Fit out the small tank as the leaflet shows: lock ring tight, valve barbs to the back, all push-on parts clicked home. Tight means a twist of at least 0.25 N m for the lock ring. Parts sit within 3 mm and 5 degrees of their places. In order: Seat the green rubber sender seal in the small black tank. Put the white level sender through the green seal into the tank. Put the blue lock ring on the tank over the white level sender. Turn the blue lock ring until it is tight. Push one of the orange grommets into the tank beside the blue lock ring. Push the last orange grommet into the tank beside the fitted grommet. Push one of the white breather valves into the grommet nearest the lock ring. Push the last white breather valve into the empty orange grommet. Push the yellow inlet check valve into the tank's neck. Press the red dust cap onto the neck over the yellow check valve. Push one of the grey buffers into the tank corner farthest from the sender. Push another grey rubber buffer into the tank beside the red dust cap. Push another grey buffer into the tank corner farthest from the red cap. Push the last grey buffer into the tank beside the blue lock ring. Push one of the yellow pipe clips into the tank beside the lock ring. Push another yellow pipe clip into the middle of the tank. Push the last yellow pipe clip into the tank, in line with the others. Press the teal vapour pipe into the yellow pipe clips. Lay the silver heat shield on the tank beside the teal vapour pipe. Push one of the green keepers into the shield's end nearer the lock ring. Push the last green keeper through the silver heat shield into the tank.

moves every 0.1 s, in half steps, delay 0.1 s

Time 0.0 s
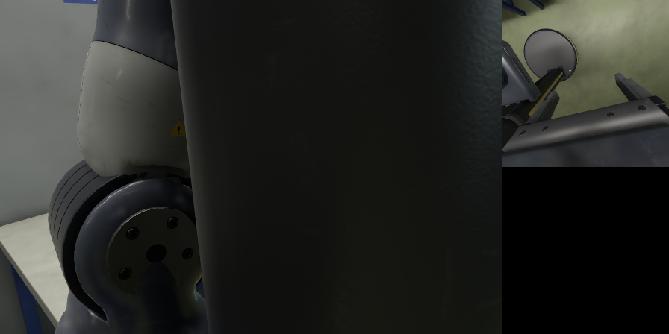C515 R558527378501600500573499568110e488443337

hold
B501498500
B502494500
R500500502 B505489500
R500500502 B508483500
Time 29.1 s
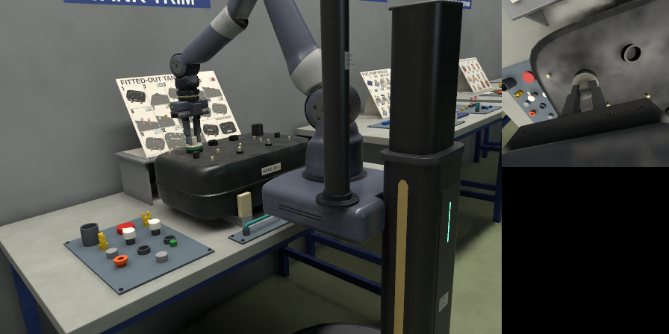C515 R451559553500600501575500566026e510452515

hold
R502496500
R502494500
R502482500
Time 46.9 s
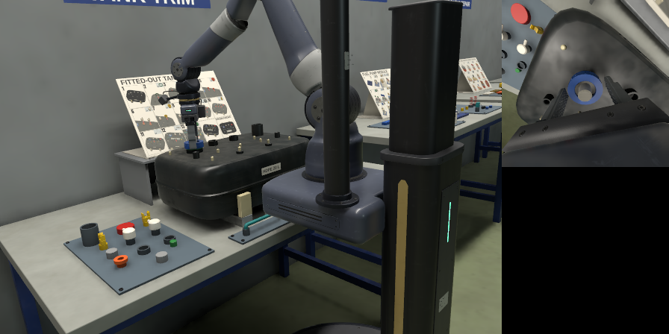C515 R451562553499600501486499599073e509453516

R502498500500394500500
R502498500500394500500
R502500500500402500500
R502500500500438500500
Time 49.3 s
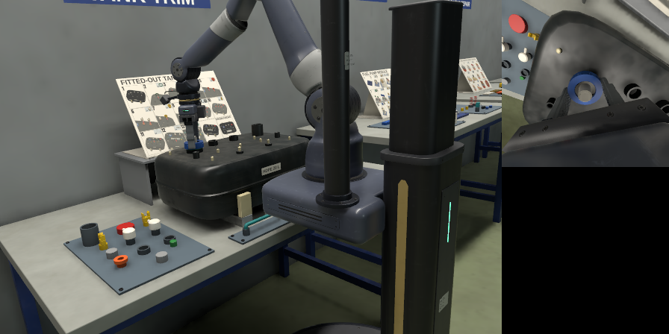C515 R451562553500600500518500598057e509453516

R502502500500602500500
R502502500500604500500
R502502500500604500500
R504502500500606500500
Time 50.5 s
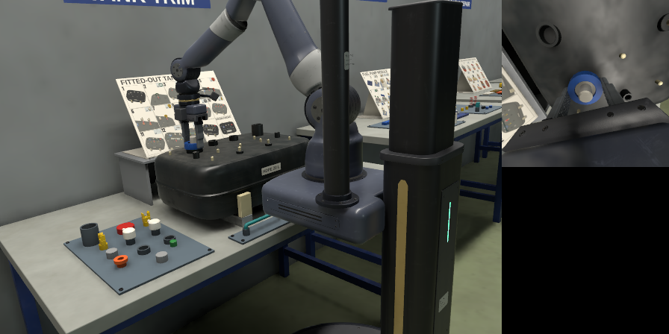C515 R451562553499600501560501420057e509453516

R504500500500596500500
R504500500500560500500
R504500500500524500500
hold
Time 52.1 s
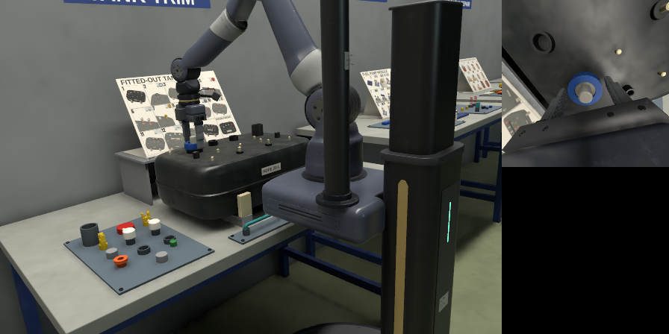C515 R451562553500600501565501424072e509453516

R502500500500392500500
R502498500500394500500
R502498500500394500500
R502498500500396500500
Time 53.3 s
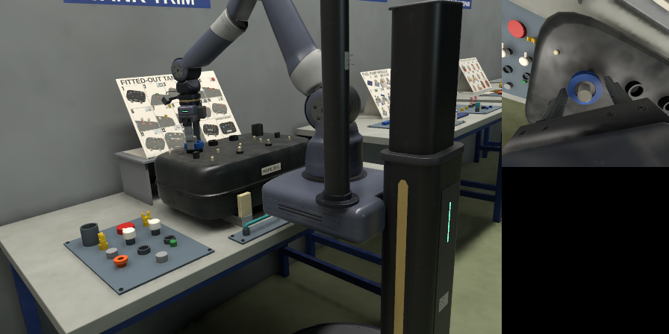C515 R451562553499600501504500600072e509453516

R502498500502394500500
R502498500502394500500
R502498500500394500500
R502500500500402500500
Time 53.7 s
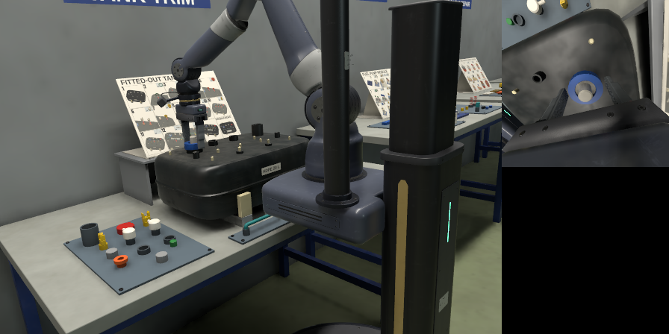C515 R451562553499600501431499573072e509453516

R502500500500436500500
hold
hold
R502498500500500500460
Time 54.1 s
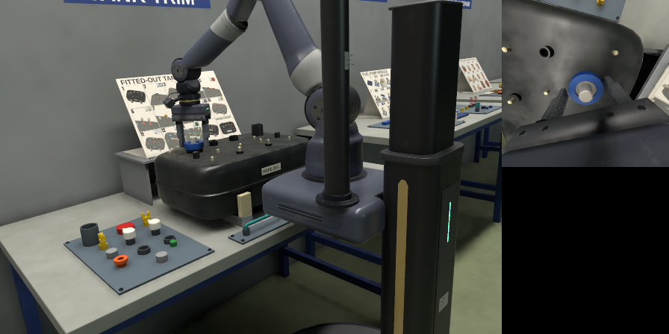C515 R451563553499600500406499534072e509453516

R502498500500500500460
R500498500500500500460
R504498500500500500460
R504500500500504500490
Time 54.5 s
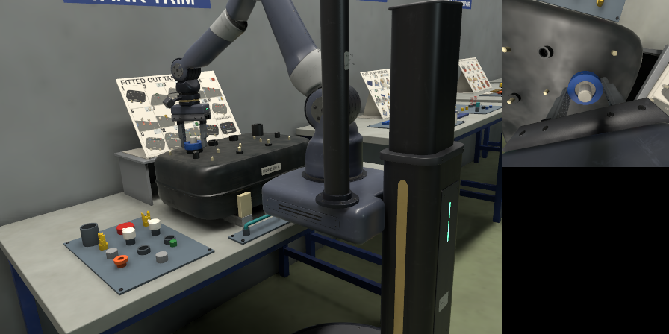C515 R451562553499600501406499534060e509453516

R504500500500516500490
R504502500500534500490
R504502500500564500500
R504502500500590500500
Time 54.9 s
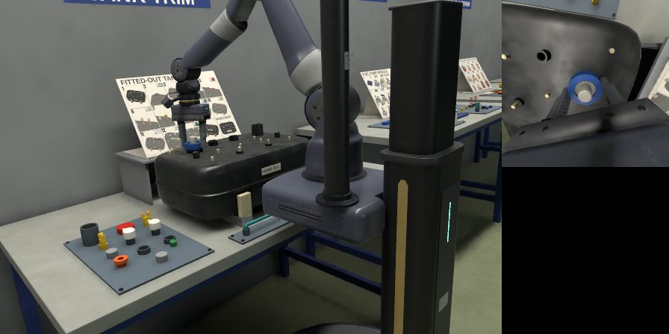C515 R451562553499600501409499541059e509453516

R502502500500602500500
R502502500500602500500
R502502500500604500500
R502502500500604500500
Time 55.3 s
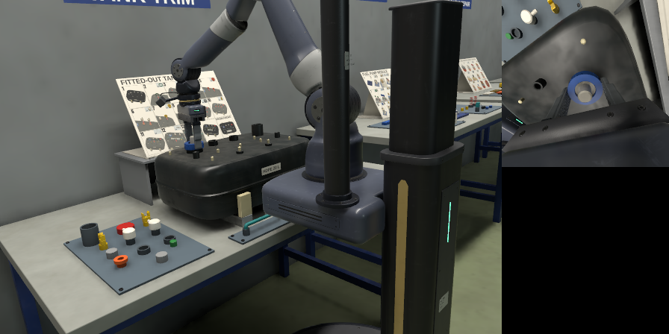C515 R451563553499600501461499592059e509453516

R502502500500604500500
R502502500500604500500
R502502500500602500500
R502502500500602500500
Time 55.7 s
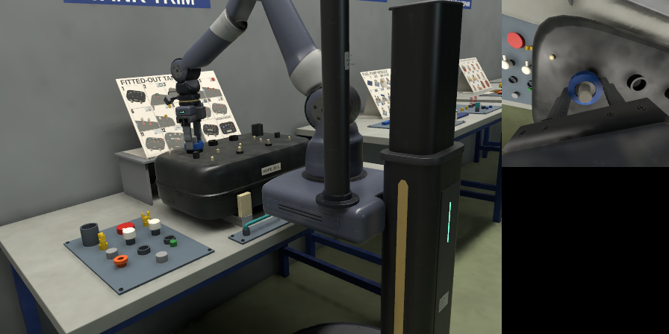C515 R451563553500600501537499593059e509453516

R502502500500606500500
R502502500500604502500
R502500500500604502500
R504500502500602500500
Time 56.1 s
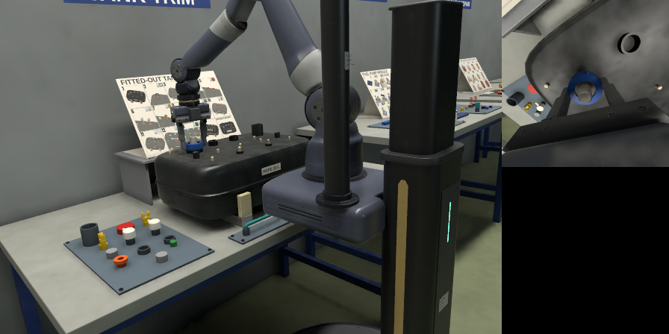C515 R451563553500600501592500540059e509453516

R504500502500602500500
R504500502500602502500
R504500500500604502500
R504500500500602502500
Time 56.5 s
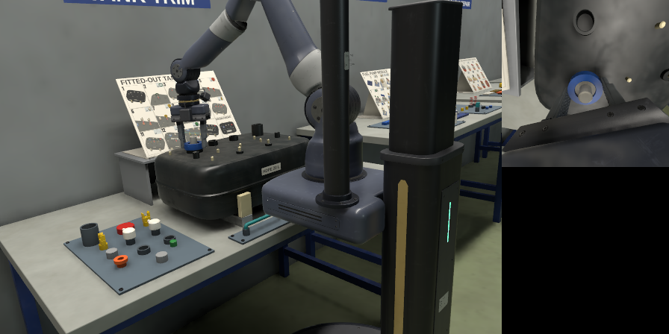C515 R451563553500600501597500475059e508453516

R504500500500600502500
R504500500500604502500
R504500500500604500500
R504500500502596500500
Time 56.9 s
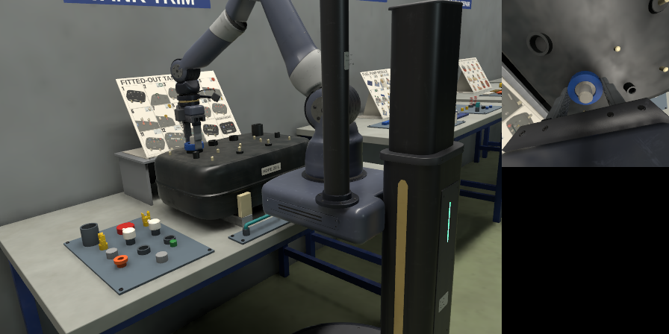C515 R451563553500600500544500410059e508453517

R504500500502558500500
R504500500500524500500
hold
hold
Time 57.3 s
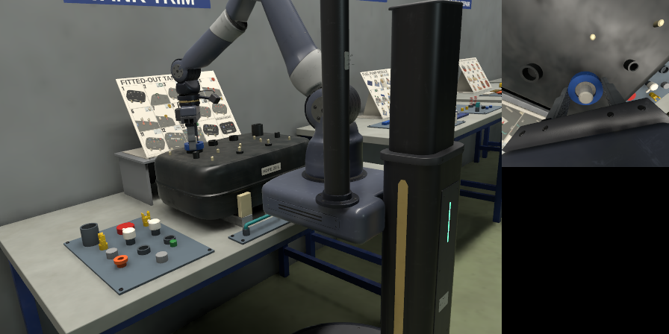C515 R451563553500600501500501400059e509453516

R502498500500502500513
hold
hold
hold
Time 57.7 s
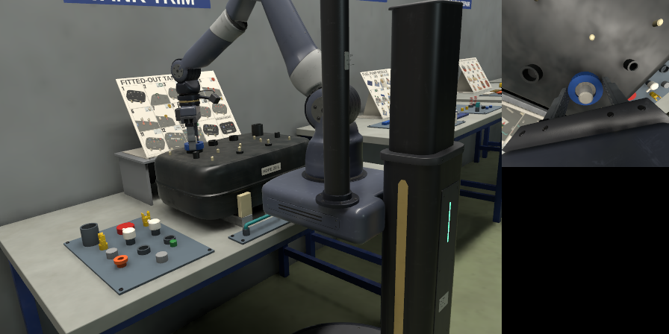C515 R451563553500600501500501400069e509453516

R502500500500496500500
R502500500500468500500
R502500500500436500500
R502498500500424500500
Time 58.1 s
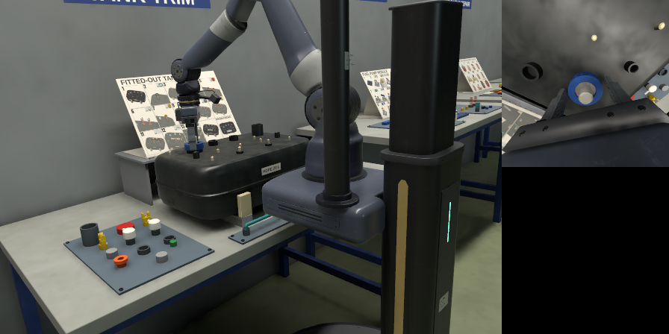C515 R451563553500600501509501400072e508453516

R502498500500426500500
R500498500500452500500
hold
hold
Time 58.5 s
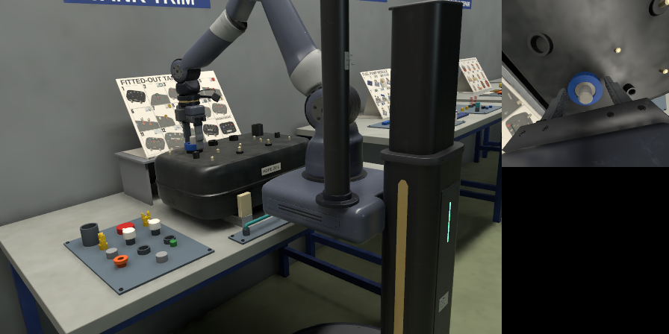C515 R451563553500600501555501417072e508453516

R504500500500500502460
R504500500500500502460
R502498500500500500460
R500498500500500500460
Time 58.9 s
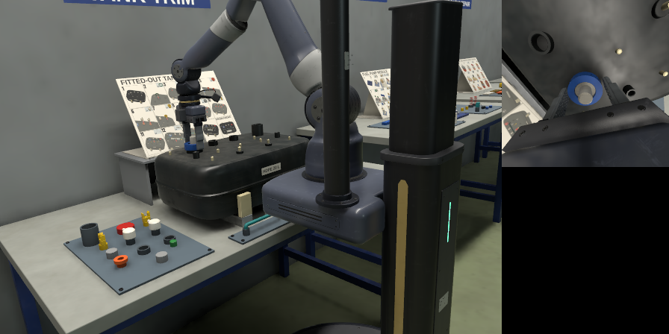C515 R451563553499600501556501417062e509453516

R502498500500500500490
R502498500500500500490
R502498500500504500490
R502498500500516500500
R502498500500532500500
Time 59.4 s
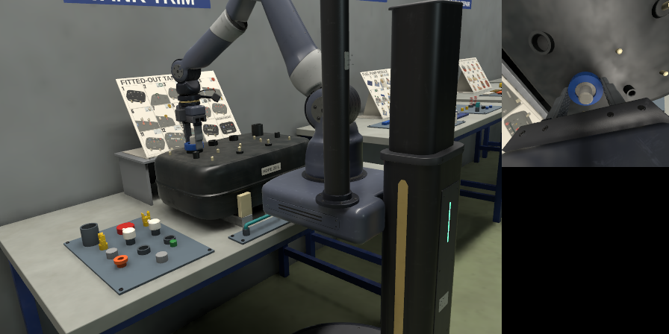C515 R451563553499600501555501416059e509453516

R502498500500550500500
R502498500500560500500
R502498500500564502460
R502498500500562502490
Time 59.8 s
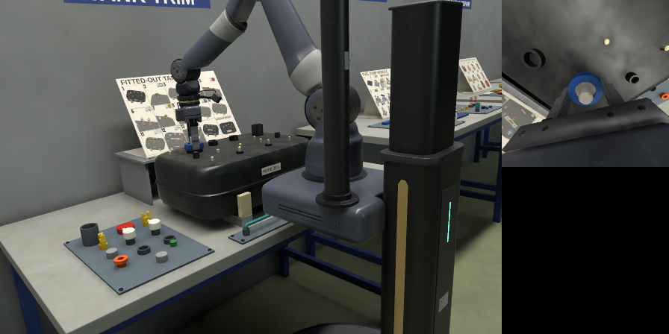C515 R451563553500600501528501404058e508453517

R502498500500542500490
R502498500502518500490
R500498500500508500490
R502498500500506500490
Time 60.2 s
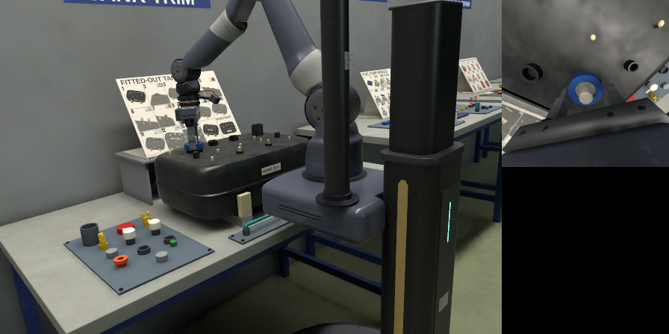C515 R451563553500600501501501400059e509453516

hold
hold
hold
R502498500500504500513
hold
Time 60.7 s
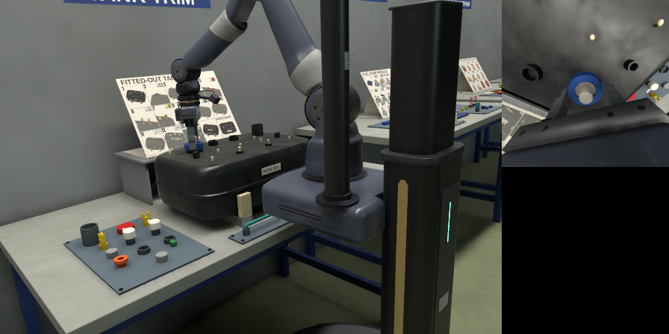C515 R451563553500600501500501400060e508453516

hold
R502500500
R502498500
R502496500
R502484500
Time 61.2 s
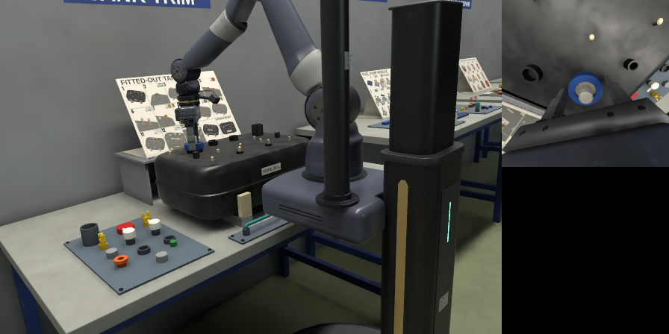C515 R451563553500600501499501400072e508453516

R502468500
R500448500500496502500
R500428498500490500500
R498426486500482500500
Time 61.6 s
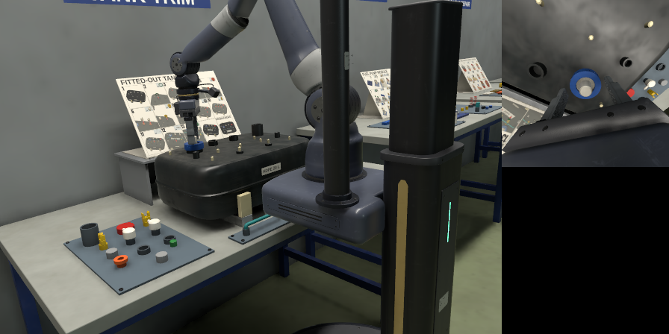C515 R451557553499600501500501400072e511451515

R490442466500472500500
R481464450500466500500
R475482440500464500500
R475496436500464500474
